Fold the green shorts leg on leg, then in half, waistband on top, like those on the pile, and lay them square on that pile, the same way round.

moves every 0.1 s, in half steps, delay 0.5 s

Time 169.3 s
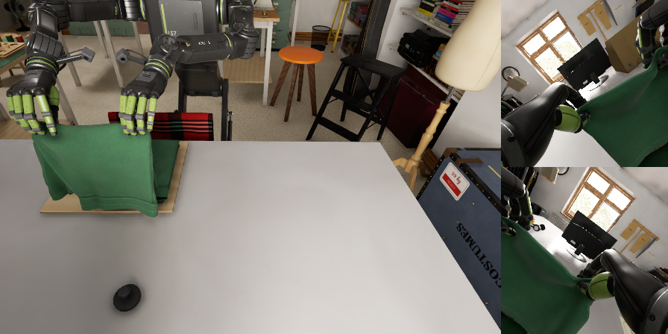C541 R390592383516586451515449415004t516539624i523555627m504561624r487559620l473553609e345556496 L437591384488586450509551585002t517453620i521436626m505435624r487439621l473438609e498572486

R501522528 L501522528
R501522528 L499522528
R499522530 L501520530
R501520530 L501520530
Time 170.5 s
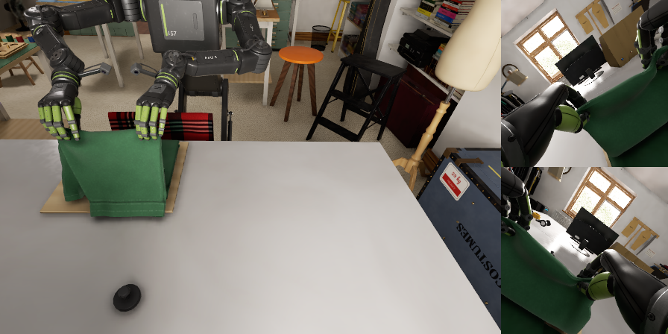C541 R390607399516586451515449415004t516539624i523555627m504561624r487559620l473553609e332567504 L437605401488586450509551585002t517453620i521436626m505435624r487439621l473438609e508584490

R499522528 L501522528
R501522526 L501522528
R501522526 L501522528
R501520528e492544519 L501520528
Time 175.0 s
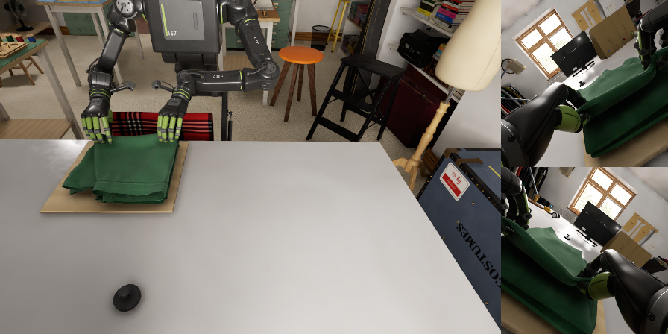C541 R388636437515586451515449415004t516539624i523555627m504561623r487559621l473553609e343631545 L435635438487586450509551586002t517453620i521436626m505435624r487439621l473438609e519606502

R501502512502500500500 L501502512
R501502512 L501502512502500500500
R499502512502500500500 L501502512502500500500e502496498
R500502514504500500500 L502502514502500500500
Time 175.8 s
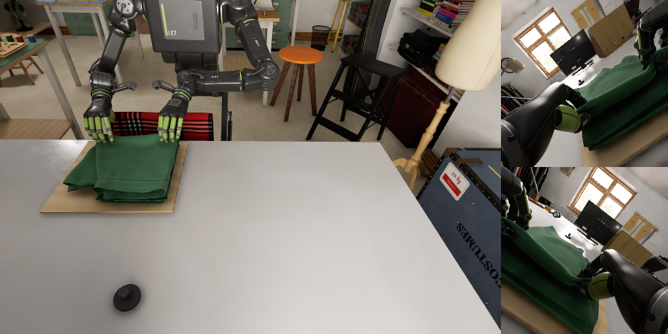C541 R388638439515586452515450415004t516539624i523555627m504561623r487559621l473553609e342631547 L435636441487587452509550586003t517453620i521436626m505435624r487439621l473438609e519606503

hold
hold
Rt503531485i496476490m500497499r500499500l500502501 L500498502t502481490i499520493m500504499r501501500l500499500
Rt501512494i498494497m500503500r500505501l499509501 Lt500499498i500508497m499498500r500495501l499493500
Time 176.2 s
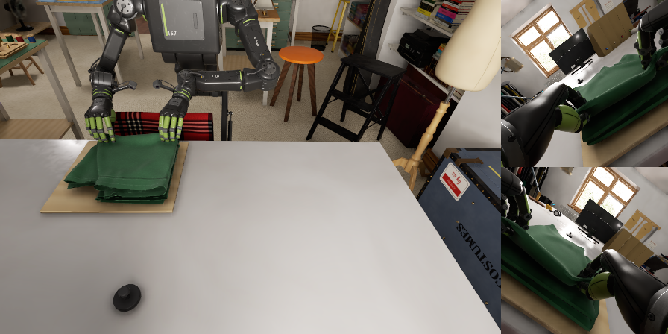C541 R388638441516587453515451414004t516539624i523555627m504561623r487559621l473553609e342631548 L435637442488587453509549587003t517453621i521436626m505435624r487439621l473438609e519606503

Rt499489500i499512500m500510502r500511501l499515501 Lt498520503i500494499m499492501r500489501l500490500
Rt499481501i499517499m500512502l500515500 Lt498528503i501489499m500490501r500487500l500489500
Rt500478501i499517497m500510501r500510500 Lt498528503i500487500m500491501r500490500l500490500
R502498502t500486500i499511498m500504500l501509499 Lt499517501i500492500
Rt500496500i500503499 L502498502t500505500i500498500m500499500
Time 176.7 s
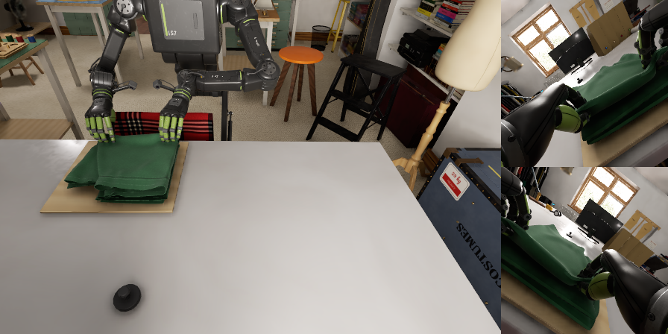C541 R388639441516587453515451414004t516539624i522556627m504562624r487560621l472556610e342631548 L435637442488587453509548587004t517454621i520436626m504435624r488438621l472436610e519606503

hold
hold
Rt500501500 Lt500501501
hold
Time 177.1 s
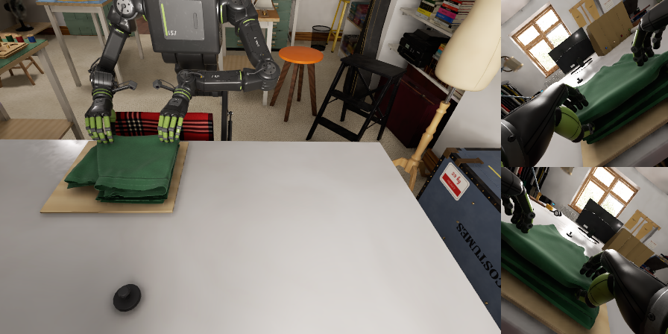C541 R388639441516587453515451414039t515520624i521574625m504574625r487573622l472572610e342631548 L435637443487587453509548587042t515481624i521424625m504424625r487425621l472423610e519606503

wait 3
Lt500502500
hold
R500496504 L500500504
R501496510 L501498510
R500496518502500500500 L500496518
R499494528 L499492528t499501500
R500490534502498500500e494502523 L500488534t500499500
R502486538504500502500e494500521 L500482536502500500500
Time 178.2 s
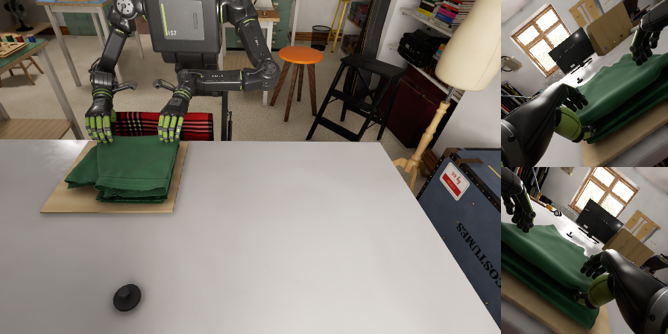C541 R388639441516587453515451414038t515520624i521574625m504574625r487574622l472576609e342631548 L435637443488588453509548587042t515482624i521424625m504425625r487424621l472422610e519606503

R504478536506500501500e491496511 L500478532506500499500
R504474532508500501500 L499474528508500501500
R501470526508500499500 L499468524508500501500
R496464519508500499500 L502464520508500499500
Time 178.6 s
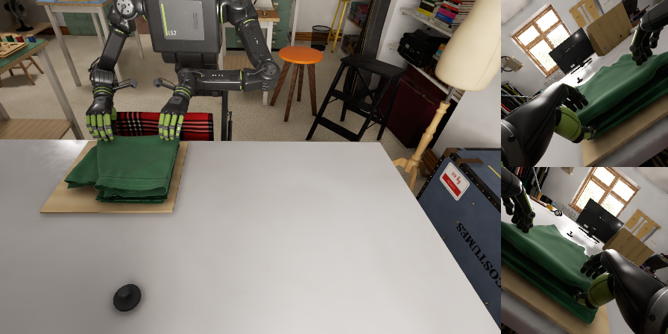C541 R388638445516588454515452413038t515520624i521574625m504574625r487574622l472576609e340631552 L435636447487588453509548587043t515483624i521424625m504425625r487424621l472422610e519607504

R493462511510500501500 L504462518510500499500e500478486
R491458507512498501500 L507460511512500501500e502474486
R491458505514498500500e465462458 L511458507512500501500e504474485
R490458503512500501500e463456458 L513458505512500501500
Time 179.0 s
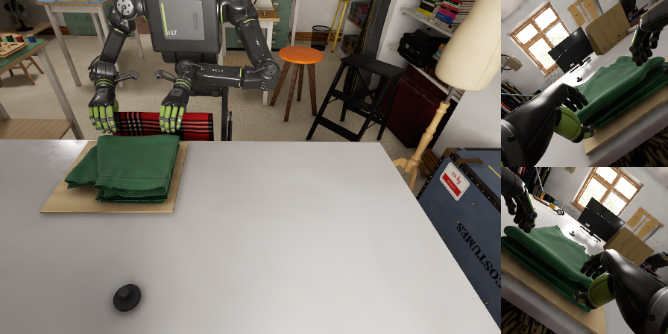C541 R388634453515590459515456411038t515520624i521574625m504574625r487574622l472576609e338630553 L435632454487589457509544589043t515482624i521424625m504425625r487424621l472422610e519606503

R490458503510500501500 L513458505510500501500
R491458505510500501500 L513458505510500499500
R491458505510500501500 L514458502510500499500
R490458503508500501500 L514458500508500501500
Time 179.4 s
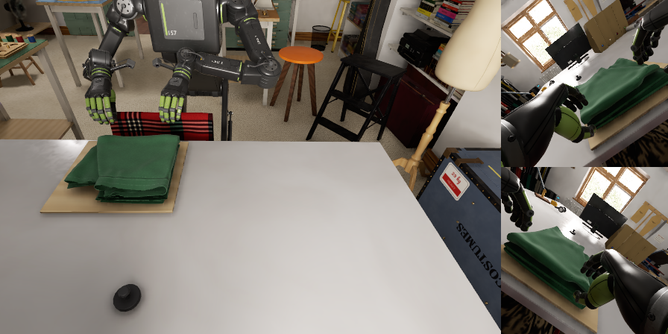C541 R386626455516593466516464408038t515520624i521574625m504574625r487574622l472576609e333624546 L435624457487593464509537592043t515482624i521424625m504425625r487424621l472422610e520601500

R490460501508500499500 L514462500508500501500
R490462503508500499500 L512462501508500499500
R492468503 L510468501506498499500
R496478502504500502500e502492484 L508478501
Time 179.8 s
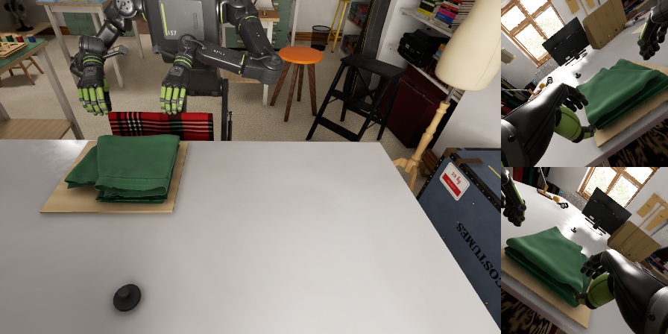C541 R384617456515595474516471405038t515520624i521574625m504574625r487574622l472576609e329617538 L438615458487595472509529595043t515482624i521424625m504425625r487424621l472422610e521596498

R500488502 L504488502502500500500
hold
hold
R500498502
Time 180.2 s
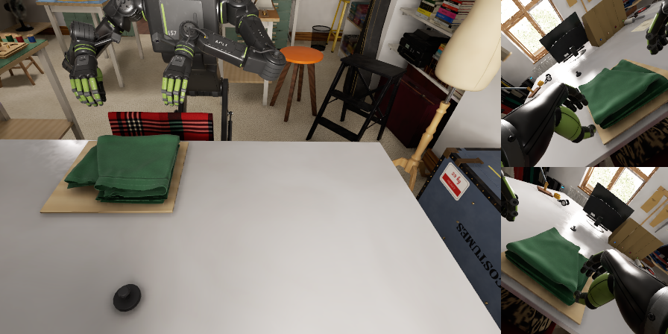C541 R381609456515597479516477404038t515520624i521574625m504574625r487574622l472576609e327612533 L440607458487597478509524597043t515482624i521424625m504425625r487424621l472422610e521592496

hold
hold
hold
hold
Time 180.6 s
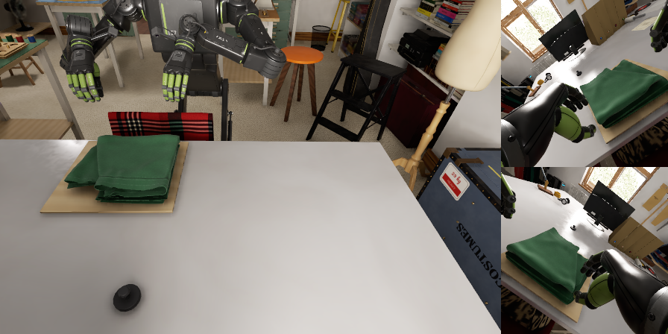C541 R381608456515597481516479404038t515520624i521574625m504574625r487574622l472576609e328612532 L441606458487597479509522597043t515482624i521424625m504425625r487424621l472422610e521591496

hold
hold
hold
hold
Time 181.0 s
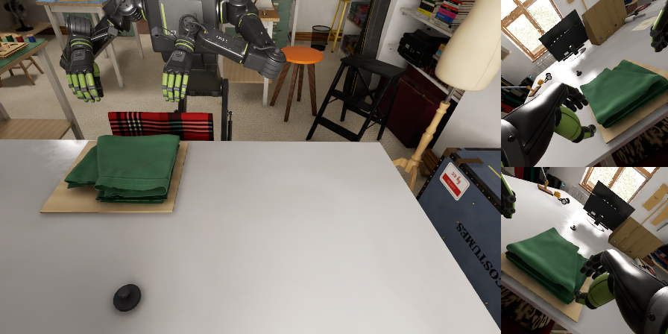C541 R381608456515597481516479404038t515520624i521574625m504574625r487574622l472576609e327612532 L441606458487597479509522597043t515482624i521424625m504425625r487424621l472422610e521591496

hold
hold
hold
hold
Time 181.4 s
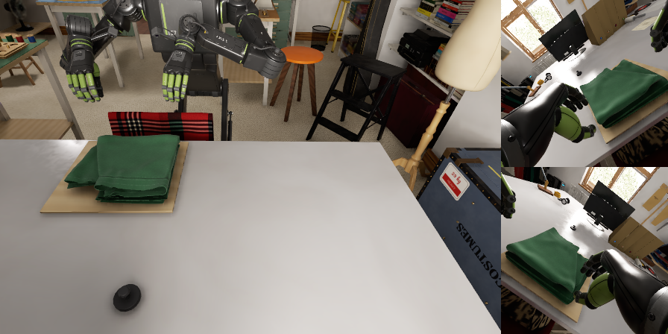C541 R381608456515597481516479404038t515520624i521574625m504574625r487574622l472576609e327612532 L441606458487597479509522597043t515482624i521424625m504425625r487424621l472422610e521591496

done
